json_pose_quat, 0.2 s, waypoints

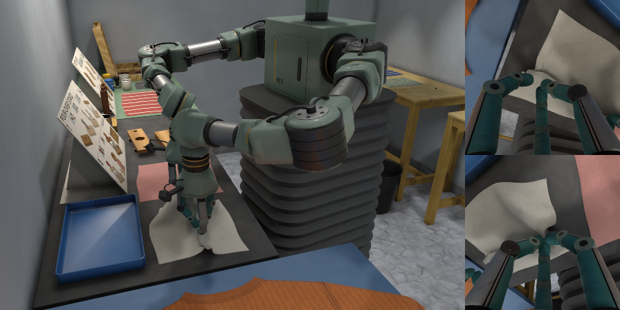R 432 12 77, 0 2 -100, -93 -36 -1, 0, tips 0 -4 147, 12 7 144, -3 6 147. L 458 177 77, 0 -2 -100, 78 -63 1, 10, tips 0 6 146, 20 -12 146, -7 -6 148. Base. Camera 724 900 607, -40 -81 -42, -90 44 -1
{"right": {"position": [0.432, 0.012, 0.077], "rotation": [0.009, -0.823, 0.568, 0.006], "gripper": 0.000, "thumb": [0.000, -0.004, 0.147], "index": [0.012, 0.007, 0.144], "middle": [-0.003, 0.006, 0.147]}, "left": {"position": [0.458, 0.177, 0.077], "rotation": [0.007, 0.902, 0.431, -0.006], "gripper": 0.010, "thumb": [0.000, 0.006, 0.146], "index": [0.020, -0.012, 0.146], "middle": [-0.007, -0.006, 0.148]}, "base": [0.000, 0.000, 0.000]}

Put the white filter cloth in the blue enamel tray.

{"right": {"rotation": [0.006, -0.823, 0.569, 0.004], "gripper": 0.001, "thumb": [0.000, 0.008, 0.140], "index": [0.003, 0.001, 0.139], "middle": [0.013, -0.007, 0.135]}, "left": {"position": [0.458, 0.177, 0.078], "rotation": [0.006, 0.903, 0.431, -0.005], "gripper": 0.005, "index": [0.016, -0.010, 0.146], "middle": [-0.005, -0.003, 0.147]}}
